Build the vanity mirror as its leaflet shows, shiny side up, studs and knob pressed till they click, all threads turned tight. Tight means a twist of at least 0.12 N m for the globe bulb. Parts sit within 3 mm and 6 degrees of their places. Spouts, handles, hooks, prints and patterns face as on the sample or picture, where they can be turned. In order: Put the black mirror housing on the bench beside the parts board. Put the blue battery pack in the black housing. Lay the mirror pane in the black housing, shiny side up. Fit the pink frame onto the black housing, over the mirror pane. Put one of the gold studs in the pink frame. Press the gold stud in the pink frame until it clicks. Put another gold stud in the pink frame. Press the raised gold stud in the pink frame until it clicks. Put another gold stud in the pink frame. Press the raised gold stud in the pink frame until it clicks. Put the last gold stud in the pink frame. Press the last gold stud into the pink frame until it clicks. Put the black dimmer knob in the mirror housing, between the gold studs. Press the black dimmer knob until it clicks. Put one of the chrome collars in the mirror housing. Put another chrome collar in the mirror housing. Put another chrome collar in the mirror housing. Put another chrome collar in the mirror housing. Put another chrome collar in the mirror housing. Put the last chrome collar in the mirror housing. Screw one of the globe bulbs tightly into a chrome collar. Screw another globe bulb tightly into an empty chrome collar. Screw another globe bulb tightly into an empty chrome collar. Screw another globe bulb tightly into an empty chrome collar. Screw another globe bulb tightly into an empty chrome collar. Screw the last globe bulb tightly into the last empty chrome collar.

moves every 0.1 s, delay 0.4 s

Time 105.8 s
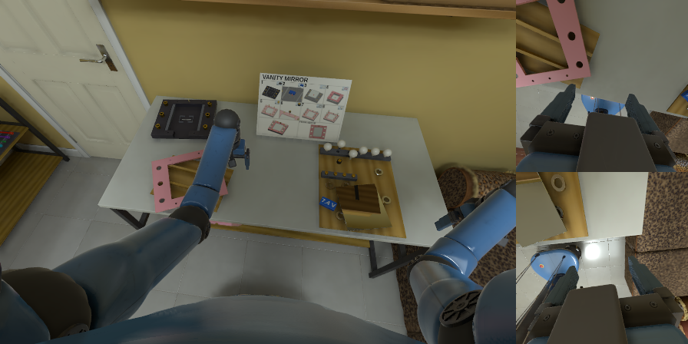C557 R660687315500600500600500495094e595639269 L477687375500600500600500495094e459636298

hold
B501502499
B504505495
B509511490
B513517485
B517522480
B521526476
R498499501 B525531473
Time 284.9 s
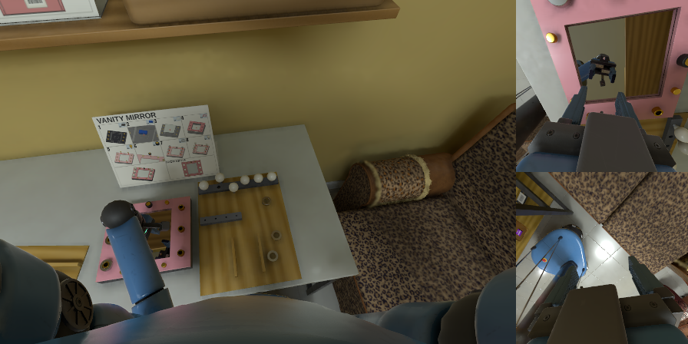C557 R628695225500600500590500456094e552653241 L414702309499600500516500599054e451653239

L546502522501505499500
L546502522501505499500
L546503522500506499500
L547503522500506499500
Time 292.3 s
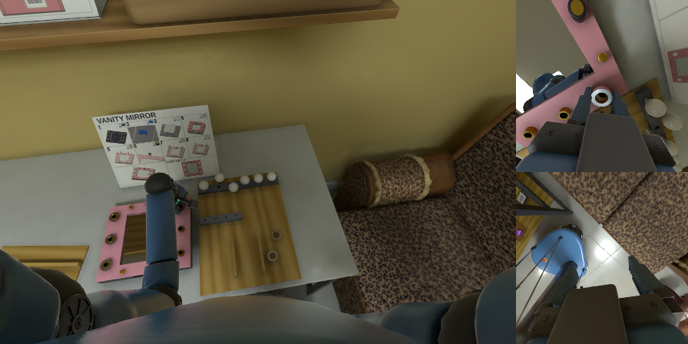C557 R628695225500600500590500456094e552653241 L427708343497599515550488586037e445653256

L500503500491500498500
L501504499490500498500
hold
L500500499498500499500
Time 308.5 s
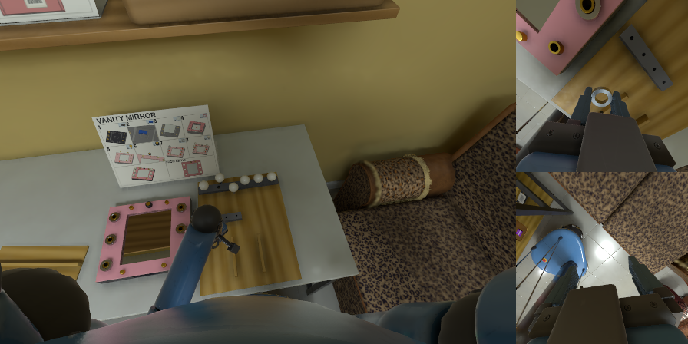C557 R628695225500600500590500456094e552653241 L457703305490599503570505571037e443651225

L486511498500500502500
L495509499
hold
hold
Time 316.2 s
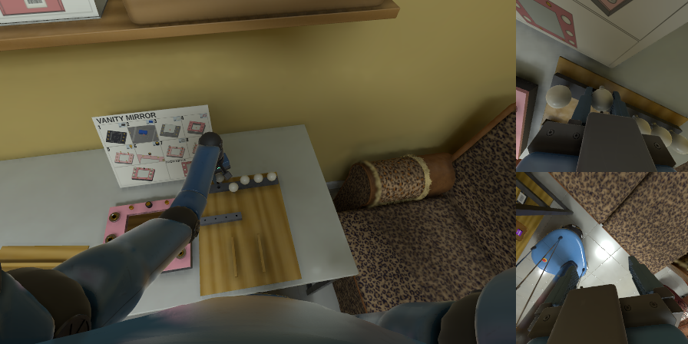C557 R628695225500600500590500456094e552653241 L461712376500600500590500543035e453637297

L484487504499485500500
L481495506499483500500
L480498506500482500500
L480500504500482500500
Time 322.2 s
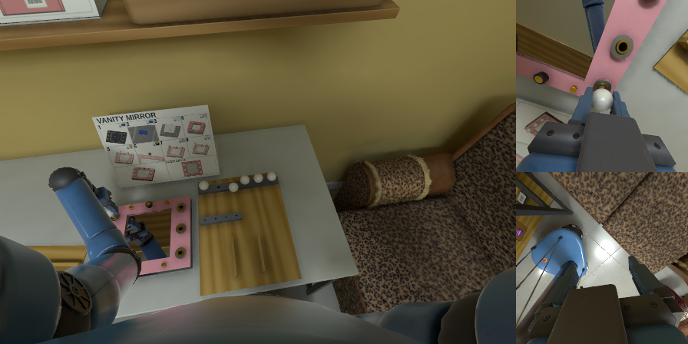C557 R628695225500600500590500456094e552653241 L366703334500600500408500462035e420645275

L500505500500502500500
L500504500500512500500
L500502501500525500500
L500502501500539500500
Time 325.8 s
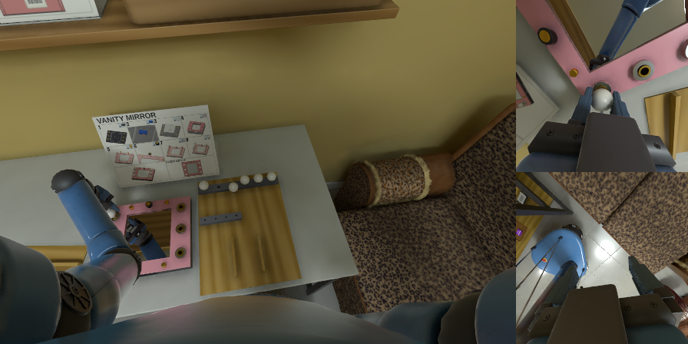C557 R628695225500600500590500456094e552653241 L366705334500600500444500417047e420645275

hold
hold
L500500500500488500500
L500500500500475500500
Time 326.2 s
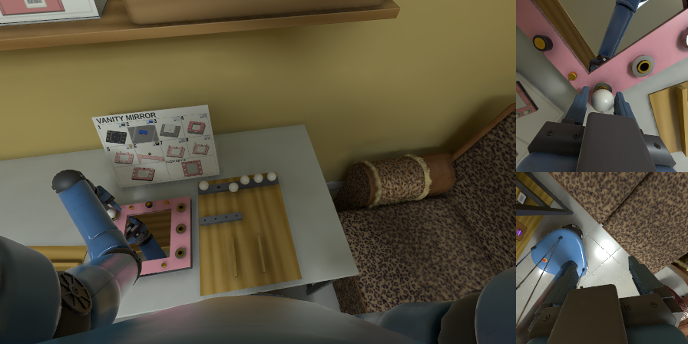C557 R628695225500600500590500456094e552653241 L366705333500600500442500418047e421645274

L500500500500463500500
L500499500500454500500
L500499500500450500500
L500500500500449500500
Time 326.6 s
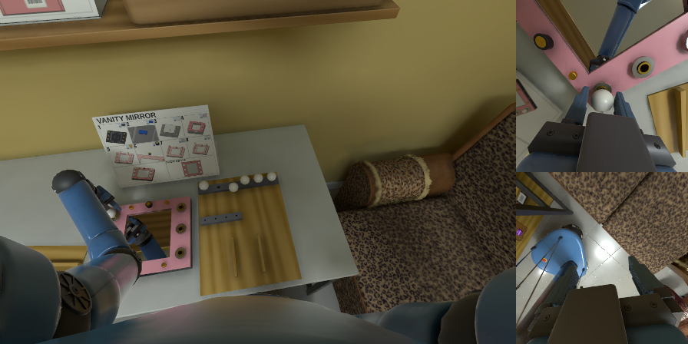C557 R628695225500600500590500456094e552653241 L366705333500600500453500412047e421645274

L500500500500449500500
L500500500500449500500
L500500500500449500500
L500500500500450500500
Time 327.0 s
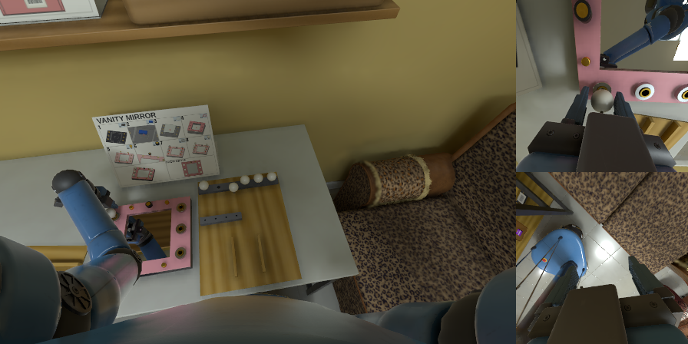C557 R628695225500600500590500456094e552653241 L366705333500600500521500402047e421645274

L500500500500450500500
L500499500500449500500
L500499500500449500500
L500500500500449500500
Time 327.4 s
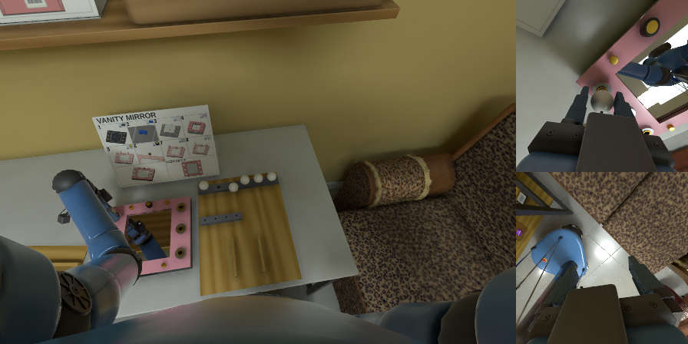C557 R628695225500600500590500456094e552653241 L366705333500600500578501437047e421645274

L500500500500449500500
L500500499500449500500
L500500499500450500500
L500500500500450500500
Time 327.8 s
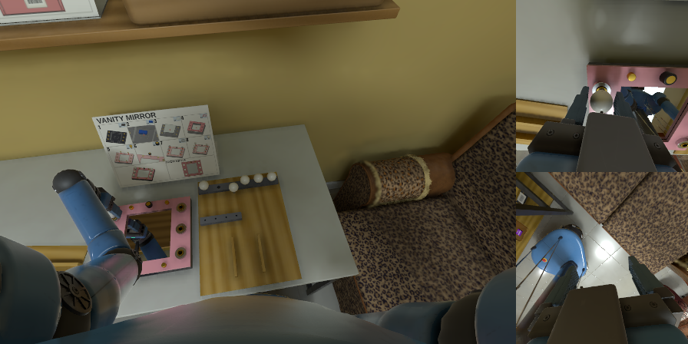C557 R628695225500600500590500456094e552653241 L366705334499600500598501519047e421645274

L500500500500449500500
L500500500500449500500
L500500500500449500500
L500499500500449500500
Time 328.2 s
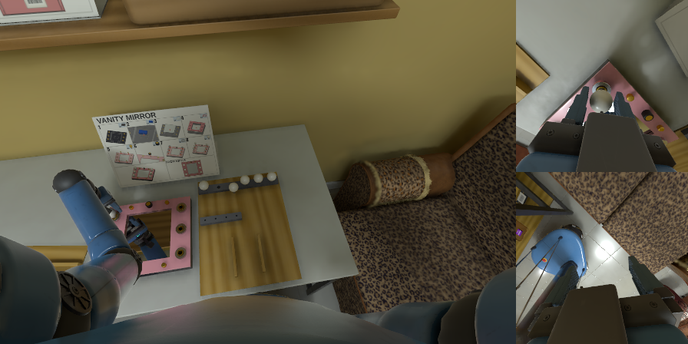C557 R628695225500600500590500456094e552653241 L366705333499600500557501582047e421645275

L500499500500449500500
L500500500501449500500
L500500500500450500500
L500500500500450500500
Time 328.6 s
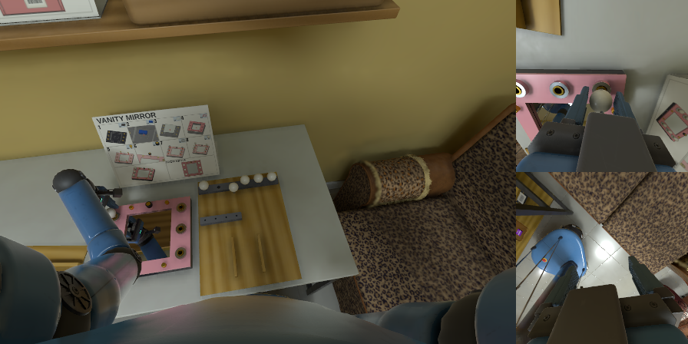C557 R628695225500600500590500456094e552653241 L366705333500600499483501598047e420644275

L500500500500449500500
L501500499500449500500
L500499500500449500500
L500500500500451500494
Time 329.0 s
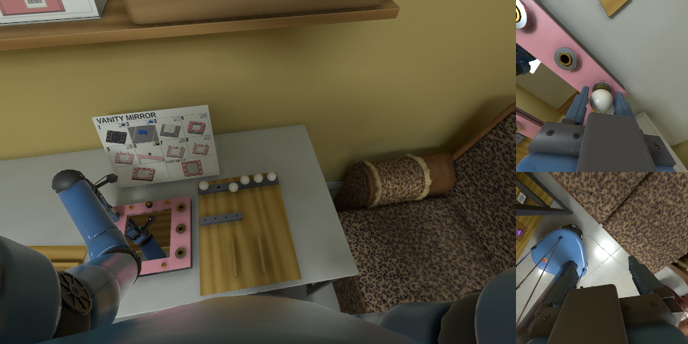C557 R628695225500600500590500456094e552653241 L366705334500600500419500558047e420644275

L500500500500459500500
L500500500500470500500
L500500500500483500500
hold
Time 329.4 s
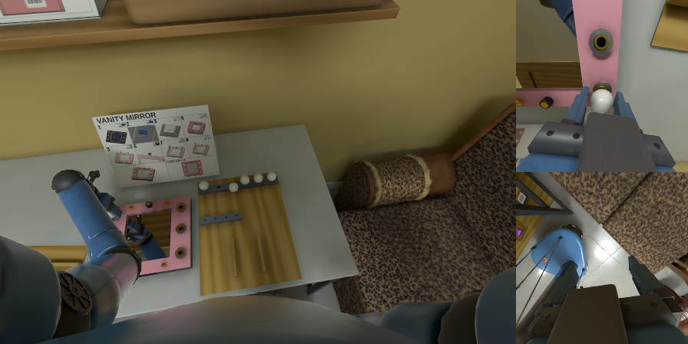C557 R628695225500600500590500456094e552653241 L366705333500600500400500494047e420644275

L500499500500500500494
hold
L500499500500500500494
hold
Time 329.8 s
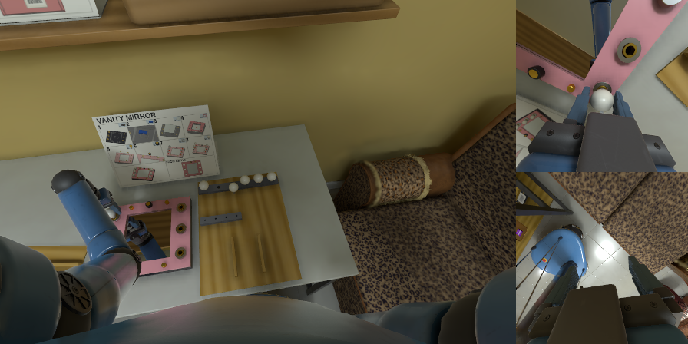C557 R628695225500600500590500456094e552653241 L366705333500600500414501449041e420645274

L500499500500500500494
hold
hold
L500499500500512500500
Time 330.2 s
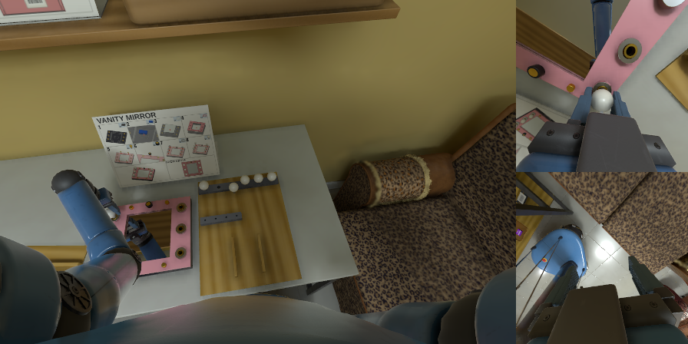C557 R628695225500600500590500456094e552653241 L366705333501600500414501449036e420644274

L501499500500526500500
L500500500500537501500
L500500500500546500500
L500500500500550500500
L500500500500551500500
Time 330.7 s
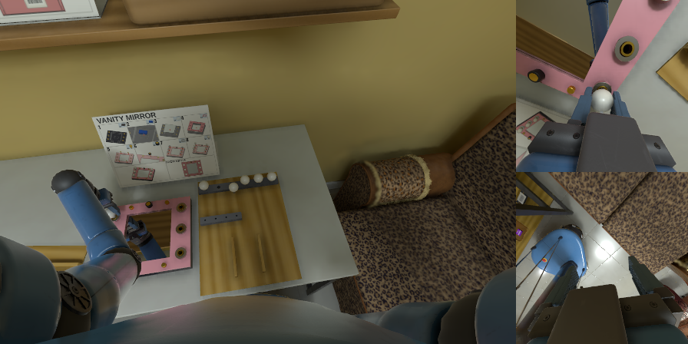C557 R628695225500600500590500456094e552653241 L366705333501600500406501466036e421644274

L500500500500551500500
L500500500501551500500
L500500500501551500500
L499500500500550500500
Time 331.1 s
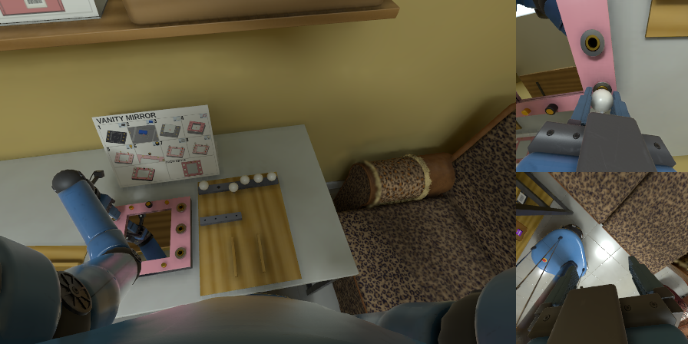C557 R628695225500600500590500456094e552653241 L366705333500600500404501529036e420644275

L499500500500551500500
L499500501501551500500
L499500501501551500500
L499500501501551500500
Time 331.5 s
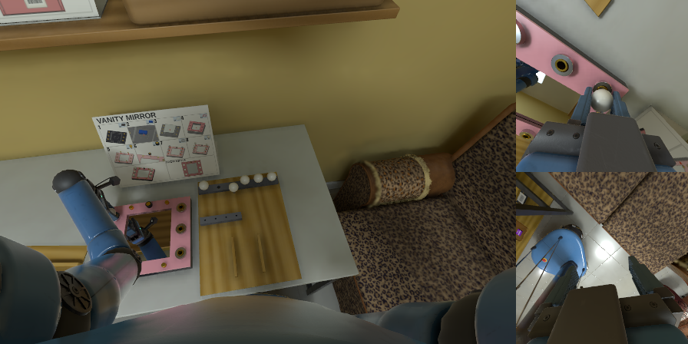C557 R628695225500600500590500456094e552653241 L367705333500600500452501588036e420645275

L499500501500551500500
L499500501501550500500
L499500501501550500500
L499500502500551500500
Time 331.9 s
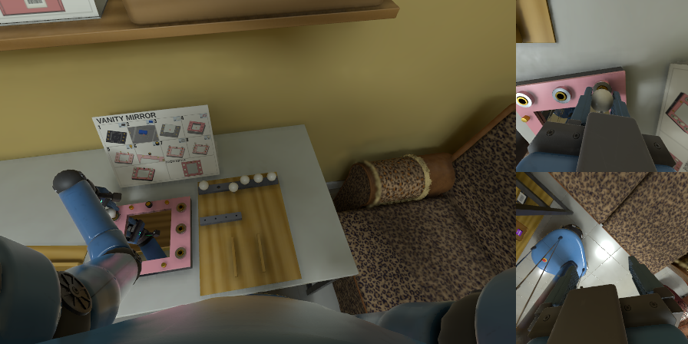C557 R628695225500600500590500456094e552653241 L367705333500600499537501593036e421645275

L499500502500551500500
L500500502501551499500
L500500502500551499500
L500500502500551499500
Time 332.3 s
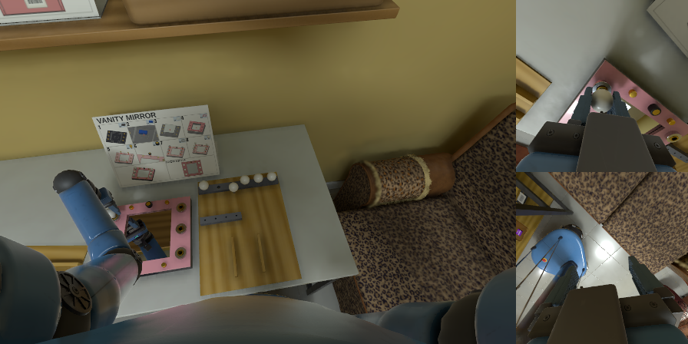C557 R628695225500600500590500456094e552653241 L366706333499600499591501541036e421645275

L500500502500551499500
L500500502500551499500
L500500502500550499500
L501500501500551499500
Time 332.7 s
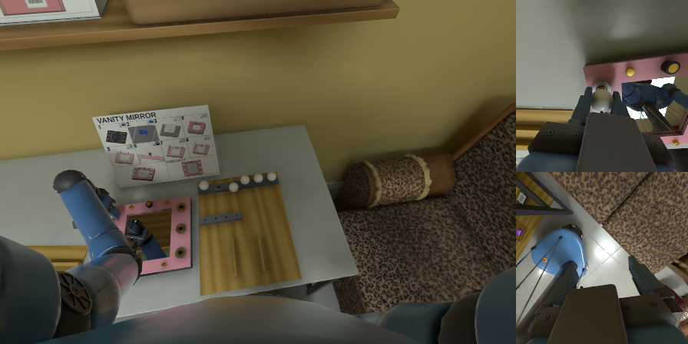C557 R628695225500600500590500456094e552653242 L366706333499600500594501465036e421645275

L501500501500551499500
L501500501500551499500
L501500501500551499500
L501500501500549500500
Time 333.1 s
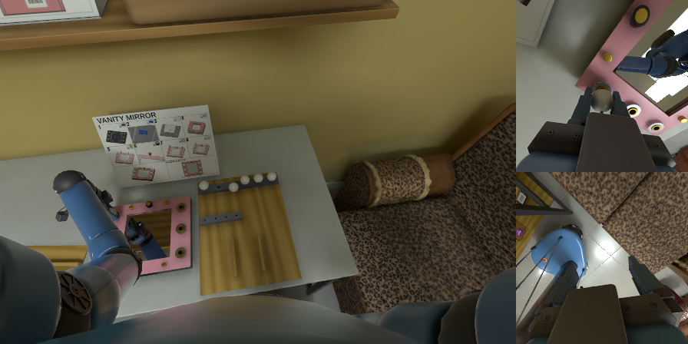C557 R628695225500600500590500456094e552653242 L366706333499600500551501414036e421645275

L501500501500541500500
L501500501500530500500
L501500501500517500500
hold
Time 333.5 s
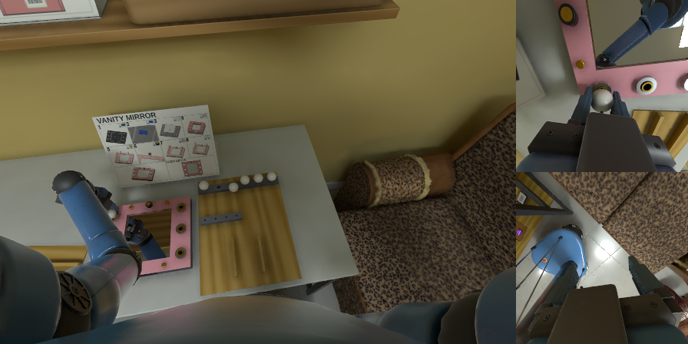C557 R628695225500600500590500456094e552653241 L366706333500600501468500405036e421645274

hold
L501500500500499500516
hold
hold
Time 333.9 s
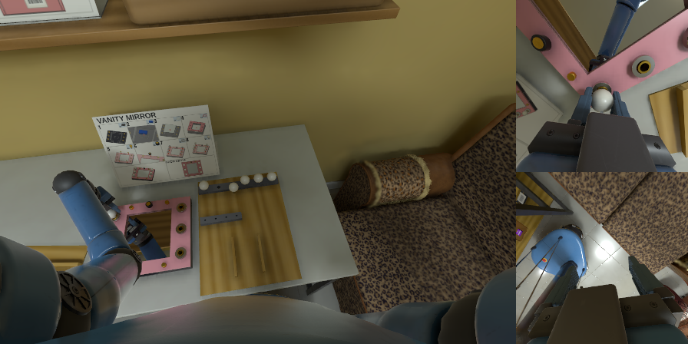C557 R628695225500600500590500456094e552653241 L366706334500600501442500419036e421645274

hold
hold
hold
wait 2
L500500500500489500495
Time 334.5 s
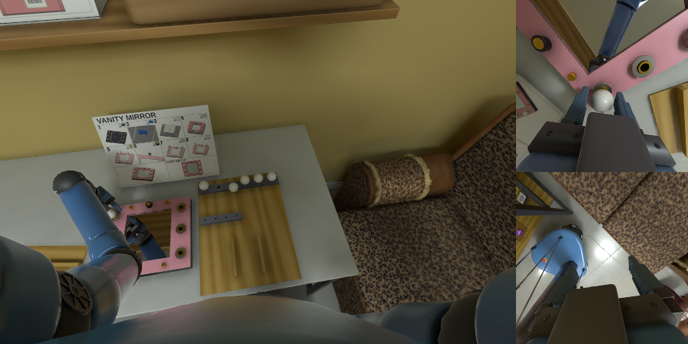C557 R628695225500600500590500456094e552653241 L367706333500600501442500418052e421645274

L500500500500475500500
L500499500500463500500
L500499500500454500500
L500500500500450500500
L500500500500449500500
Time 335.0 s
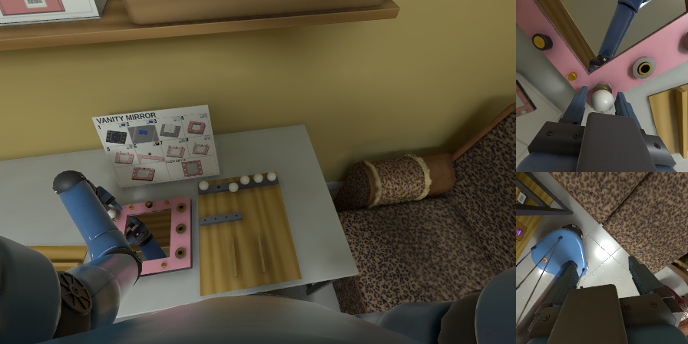C557 R628695225500600500590500456094e552653241 L367706333500600501453500412052e421645274

L500500500500449499500
L500500500500450499500
L500500500500449500500
L500499500499449500500
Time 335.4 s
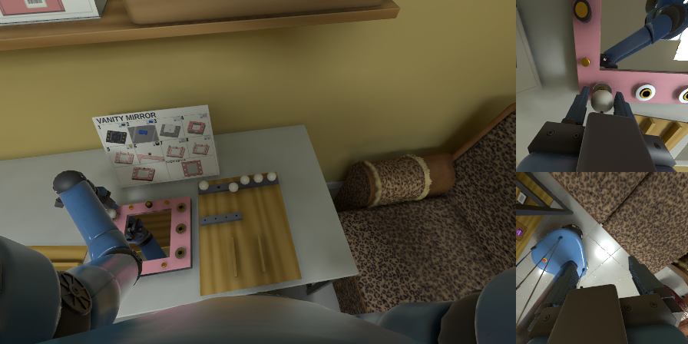C557 R628695225500600500590500456094e552653241 L366706333499600501521501402047e421645274

L500499500499450500500
L500500500500450500500
L500500499500449500500
L500500499500449500500
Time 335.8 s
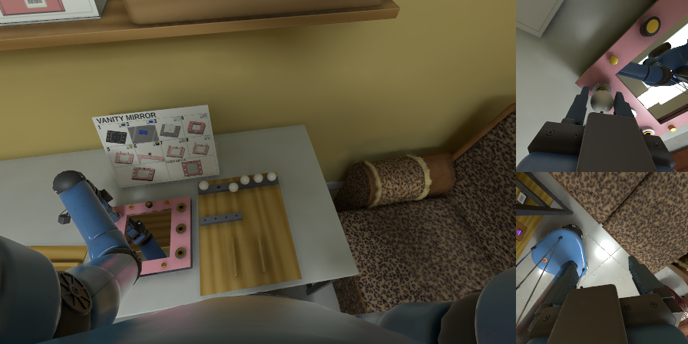C557 R628695225500600500590500456094e552653241 L367706333500600500583500445047e421645274

L500500500500449500500
L500500500500449500500
L500499500500449500500
L500499500500449500500
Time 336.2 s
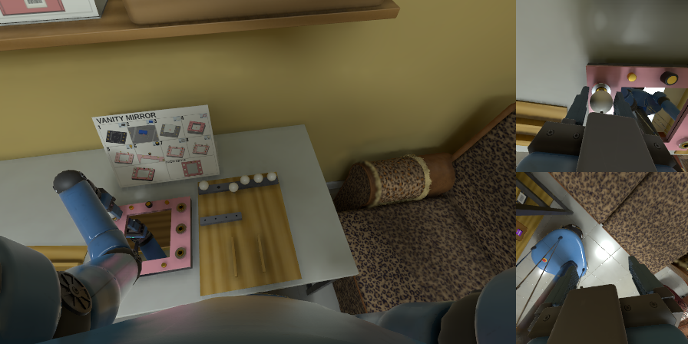C557 R628695225500600500590500456094e552653241 L366706333500600500598500519047e421645274

L500500500500449500500
L500500500500450500500
L500500500500450500500
L500500500500449500500
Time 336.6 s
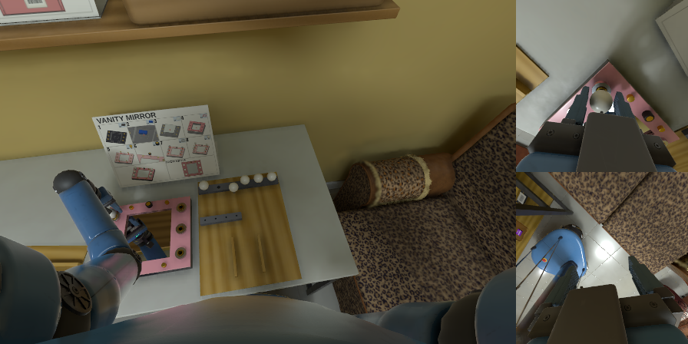C557 R628695225500600500590500456094e552653241 L366706333500600500557500582047e421645275

L500500500500449500500
L500499500500449500500
L500499500500449500500
L500500500500449500500
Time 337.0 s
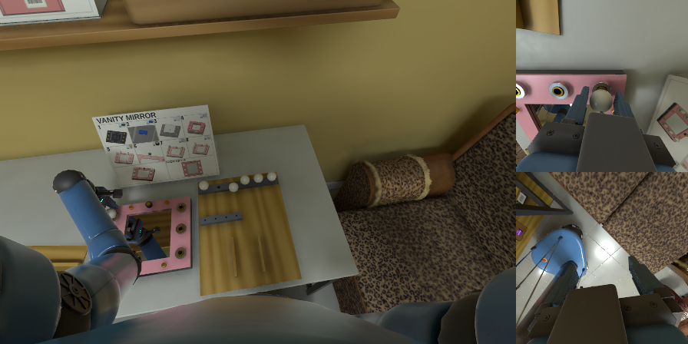C557 R628695225500600500590500456094e552653241 L366706333500600500493500600047e421644275

L500500500500449500500
L500500500500450500500
L500500500500450500500
L500500500500451500494
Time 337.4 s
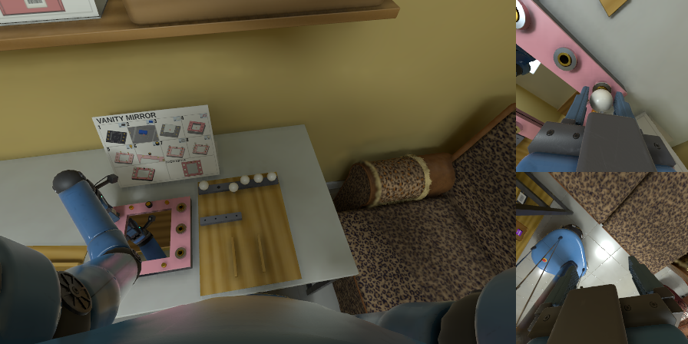C557 R628695225500600500590500456094e552653241 L366706333500600500419500558047e420644275

L500500500500459500500
L500500500500469500500
L500499500500483500494
hold
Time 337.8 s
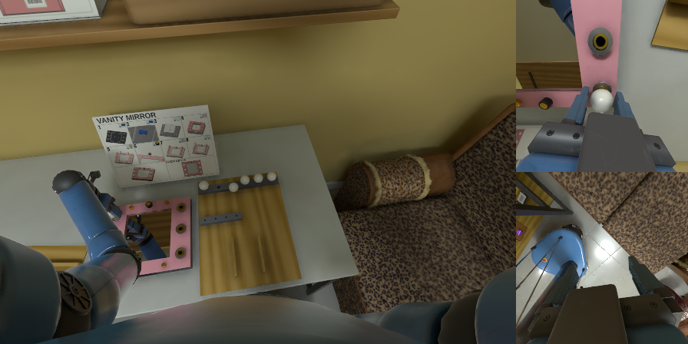C557 R628695225500600500590500456094e552653241 L366706334500600500401500485047e420644275

L501499500500499500494
hold
L501499500500501500494
hold
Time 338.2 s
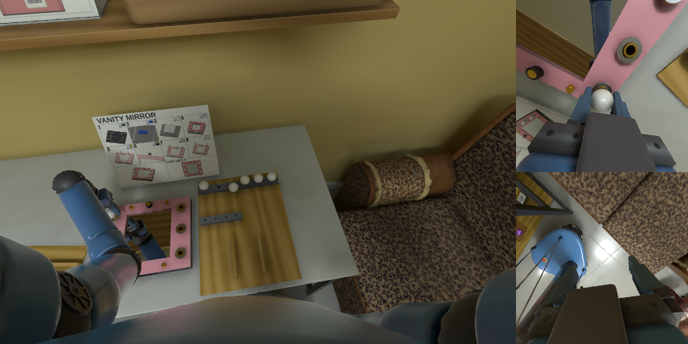C557 R628695225500600500590500456094e552653241 L366706334500600501414501449037e421645274

hold
L501499499500512500500
L501500499500525500500
L501500500500537500500
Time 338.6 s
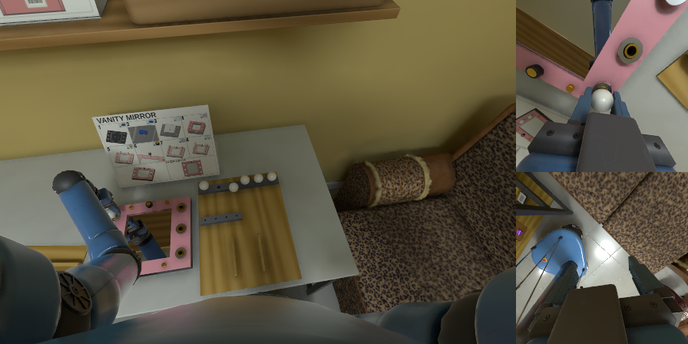C557 R628695225500600500590500456094e552653241 L367706334500600501414501449036e421645274

L500500500500546500500
L500500499500550500500
L500500499500551500500
L500500500500550500500
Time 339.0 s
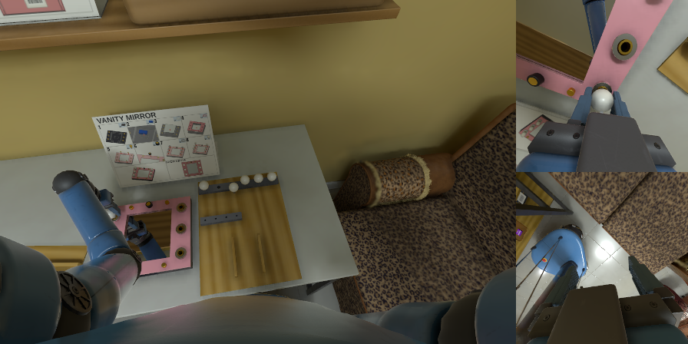C557 R628695225500600500590500456094e552653241 L367706333500600500404500473036e421645274

L500500500500551500500
L499500500500551500500
L499500500500551500500
L499500500500551500500
